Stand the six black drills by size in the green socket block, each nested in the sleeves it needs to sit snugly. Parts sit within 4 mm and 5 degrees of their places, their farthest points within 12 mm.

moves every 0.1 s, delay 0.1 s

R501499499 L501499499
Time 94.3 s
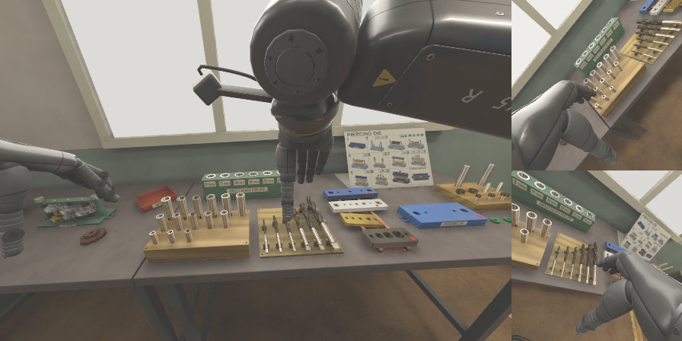C524 R510538315500600500530500595096t515488623i521606624m504606625r487607622l472604602e575511264 L424537302500600500470500405096t515512623i521394624m504394625r487393622l472396602e364533241 E518515

R501497499 L501496499
R501491498e498493498 L501491498e499494499
R500483497501500500500e497485496 L501483497501500500500e498486498
R500476497e496479494 L500477497e497478497
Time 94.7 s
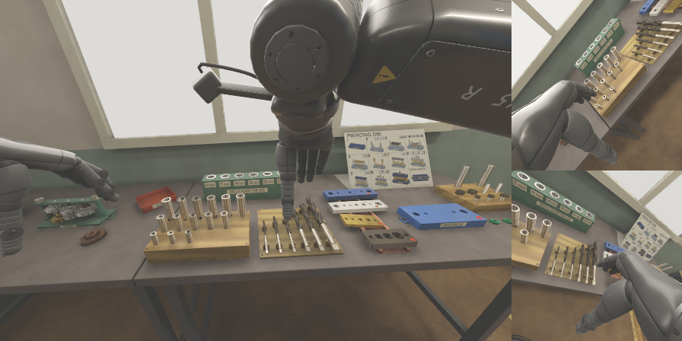C523 R511537316500600500530500595096t515488623i521606624m504606625r487607622l472604602e575511265 L424537303500600500470500405096t515512623i521394624m504394625r487393622l472396602e365533242 E518515

R500472497e495477494 L500473497e498472496
R501471498e495475493 L501471499e499470495
R501475500e496477494 L501473500e499472496
R502478501e497478495 L502477500e499474496
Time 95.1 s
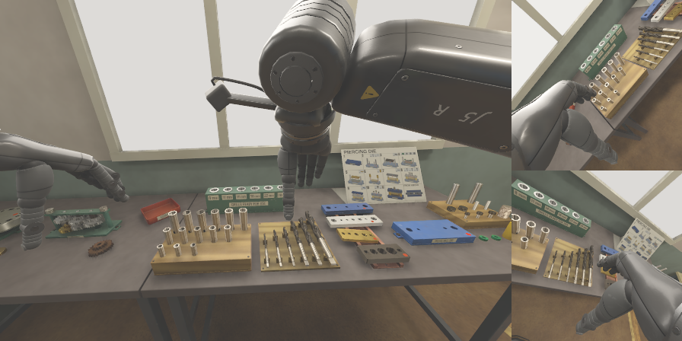C521 R512538321500600501531499595096t515488623i521606624m504606625r487607622l472604602e576513268 L426537309500600501469501405096t515512623i521394624m504394625r487393622l472396602e367532246 E518515

R502478501e497478495 L502478501e498475497
R502478500e497478495 L501477501e499475497
R501479500e497479496 L501478500e498477497
R501480500e497480497 L501479500e498477498
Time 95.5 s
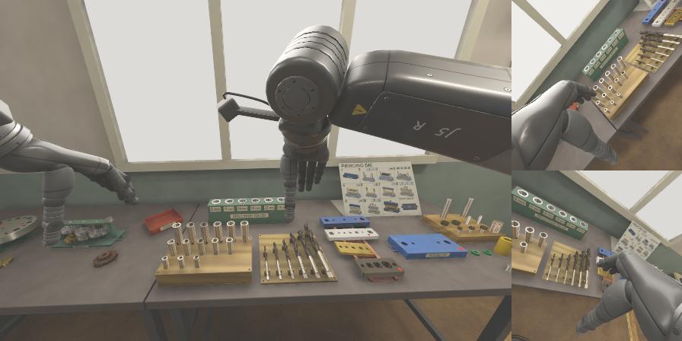C519 R514540326500600501531499595096t515488623i521606624m504606625r487607622l472604602e576514271 L428539314500600501469501405096t515512623i521394624m504394625r487393622l472396602e368532250 E518515

R501479501e497478497 L502479501e499476498
R502478501e497477496 L502477501e499475498
R502479501e497478497 L502478501e499476499
R502478501e497478498 L502477501e499476500
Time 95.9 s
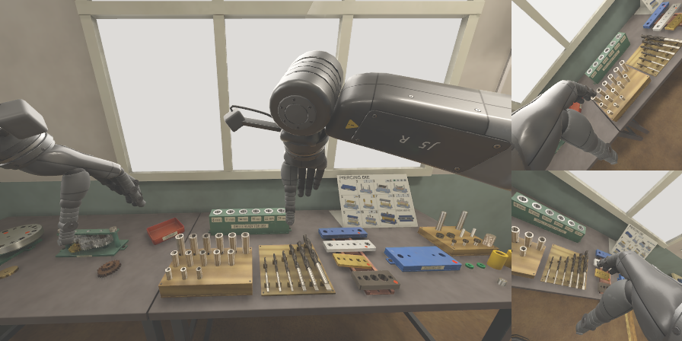C517 R516541331500600501531499595096t515488623i521606624m504606625r487607622l472604602e577516273 L429540318500600501469501405096t515512623i521394624m504394625r487393622l472396602e369531253 E518515

R502481501e498479499 L502480501e498478501
R502487501e499483500 L502486501e497484502
R502494501499500500500 L502494501499500500500e498493502
hold
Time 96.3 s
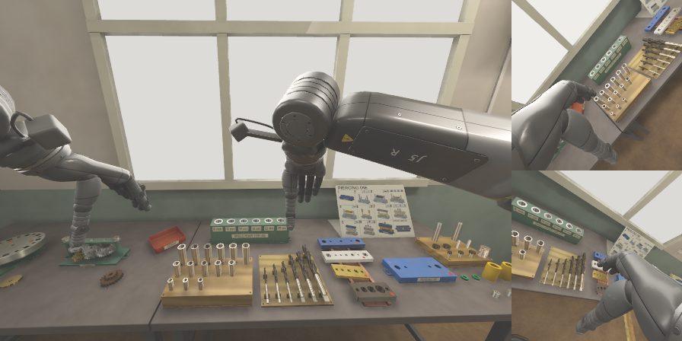C516 R517544333500600500531500595096t515488623i521606624m504606625r487607622l472604602e578518275 L430544321500600500469500405096t515512623i521394624m504394625r487393622l472396602e369533256 E518515

hold
hold
hold
hold
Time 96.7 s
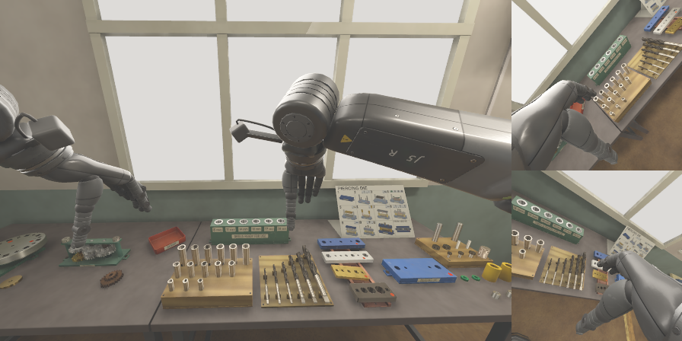C516 R517544333500600500531500595096t515488623i521606624m504606625r487607622l472604602e578518275 L430543321500600500469500405096t515512623i521394624m504394625r487393622l472396602e369533256 E518515

L501498500 B502499500
B509496499
B519490497
R504501503500500501500 B531484495
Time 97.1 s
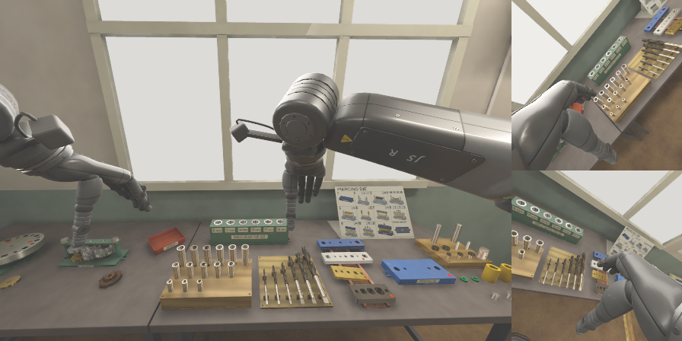C516 R517544334501600500531499595096t515488623i521606624m504606625r487607622l472604602e580518277 L431543322501600500469501405096t515512623i521394624m504394625r487393622l472396602e371532257 E518515

R507502506 B541480494
B549476493
B554473492
B557472491
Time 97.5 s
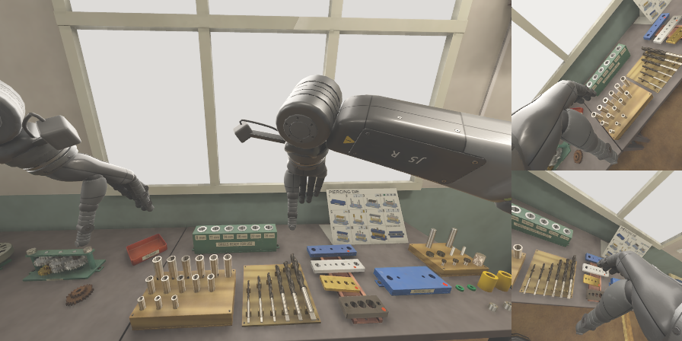C516 R517544334500600500531500595096t515488623i521606624m504606625r487607622l472604602e578518275 L431543322500600500469500405096t515512623i521394624m504394625r487393622l472396602e370532256 E518515

B556472491
B552474492
B547477493
B542480494
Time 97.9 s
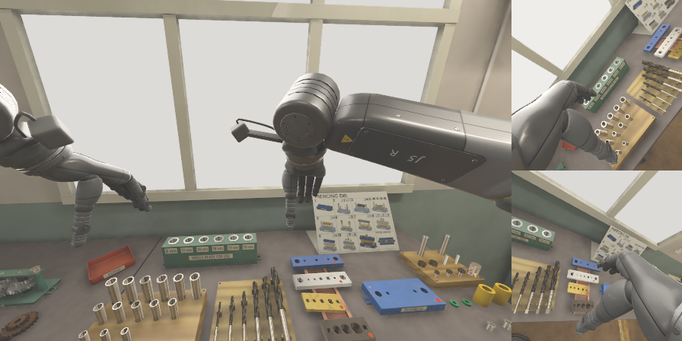C516 R516544333500600500531500595096t515488623i521606624m504606625r487607622l472604602e577518275 L430543321500600500469500405096t515512623i521394624m504394625r487393622l472396602e368533255 E518515

R499498497 B532484495
B521490497
B510496499
hold
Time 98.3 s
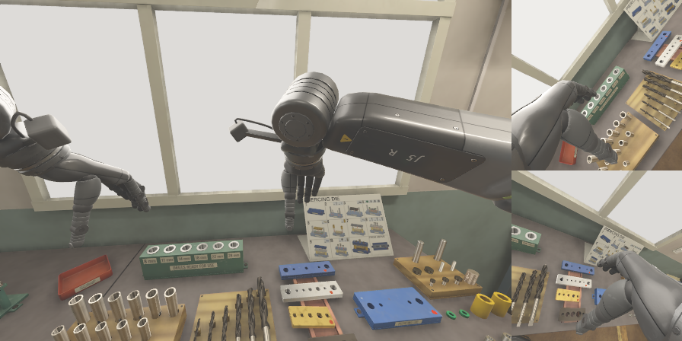C516 R516544333499600500531501595096t515488623i521606624m504606625r487607622l472604602e576517274 L429543321500600499469499405096t515512623i521394624m504394625r487393622l472396602e367533254 E518515

hold
hold
hold
hold
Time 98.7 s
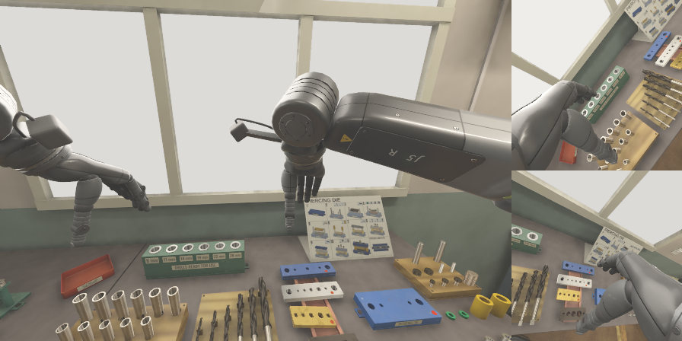C516 R516544333500600500531500595096t515488623i521606624m504606625r487607622l472604602e578518276 L430543321500600500469500405096t515512623i521394624m504394625r487393622l472396602e370533256 E518515

hold
hold
hold
hold
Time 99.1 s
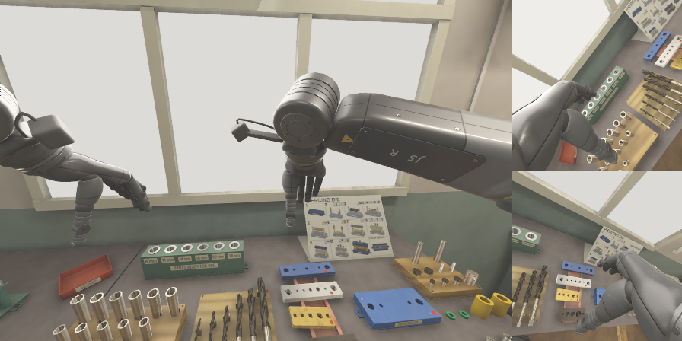C516 R516544333500600500531500595096t515488623i521606624m504606625r487607622l472604602e578518275 L430543321500600500469500405096t515512623i521394624m504394625r487393622l472396602e369533256 E518515

hold
E501501
E514512
E540535
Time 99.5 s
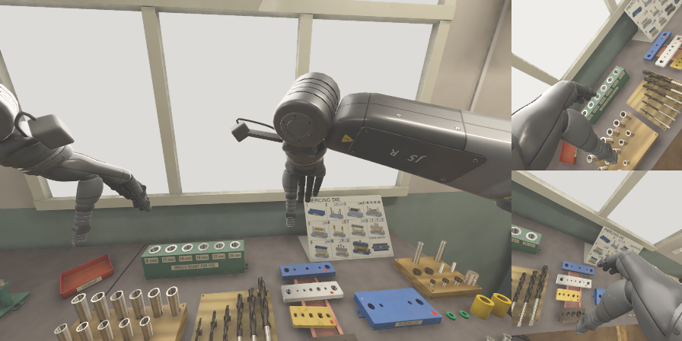C517 R518544333500600500532500595096t515488623i521606624m504606625r487607622l472604602e578517274 L431543322500600500468500405096t515512623i521394624m504394625r487393622l472396602e370532257 E519515

E569560
E585574
E580569
E555547
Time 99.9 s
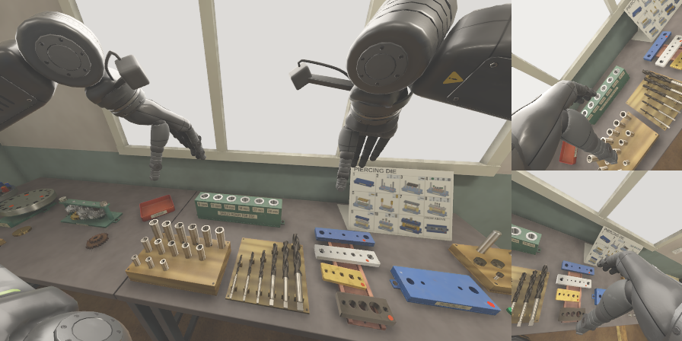C532 R550537322500600500560500580096t515488623i521606624m504606625r487607622l472604602e589511248 L464537339500600500440500420096t515512623i521394624m504394625r487393622l472396602e385526296 E537531

hold
hold
hold
hold
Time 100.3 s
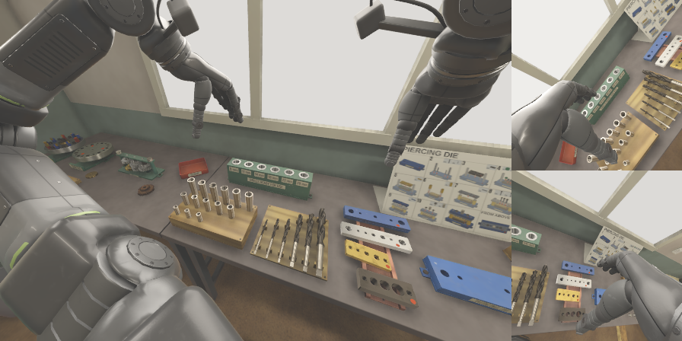C537 R559536317500600500568500574096t515488623i521606624m504606625r487607622l472604602e591509239 L476535342500600500432500426096t515512623i521394624m504394625r487393622l472396602e393524308 E542536

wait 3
Lr500501500
Li501500500m501500500r500518501l500505503
Li502500500r501547490l503533506
Lm502500500r502563461l507560489
Li502500500r502545449l507558460
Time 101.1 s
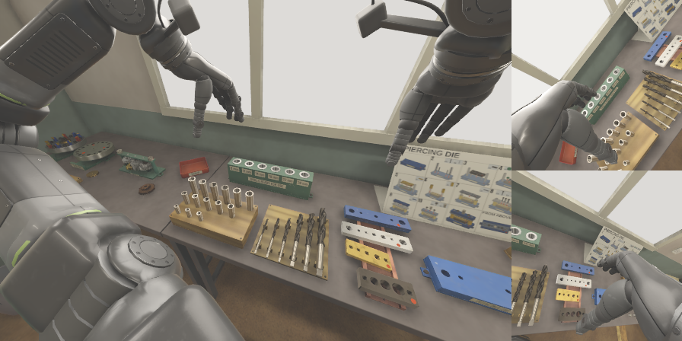C537 R559536317500600500568500574096t515488623i521606624m504606625r487607622l472604602e591509239 L476535342500600500432500426096t515512623i522395624m505394625r488427618l474416609e393524308 E542536

Lr501519456l502531454
Lr501503480l501507471
Lr501500494l500499489
Lr500500498l500500496
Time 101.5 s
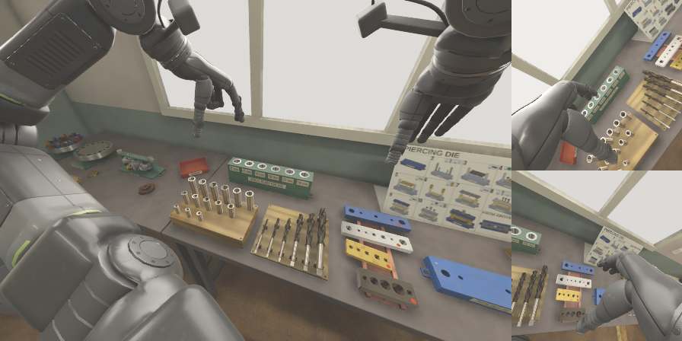C537 R559536317500600500568500574096t515488623i521606624m504606625r487607622l472604602e591509239 L476535342500600500432500426096t515512623i524395624m506394625r490460568l478462564e393524308 E542536

R501494499e499495501 L501494499l500499497e500497501
R501486499e498487500 L501486499r500500499e499489501
R501478499e497479499 L501478499e499481501
R501476499e497477500 L501475499e500477500
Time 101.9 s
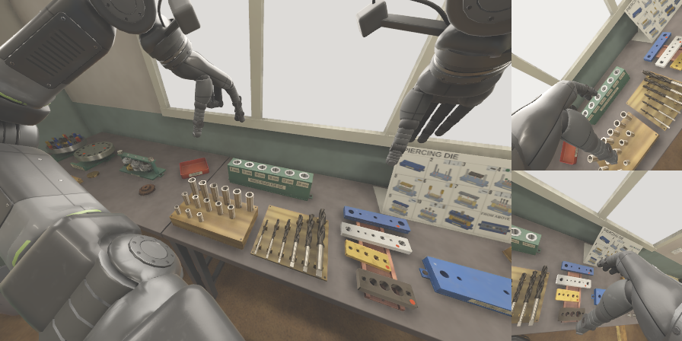C537 R560535318500600500568500574096t515488623i521606624m504606625r487607622l472604602e591508239 L476534343500600500432500426096t515512623i524395624m506394625r490460566l478461560e393523308 E542536

R501478499e498478500 L501476499l501500500e499478501
R501484500e499483501 L502483500e499484502
hold
hold
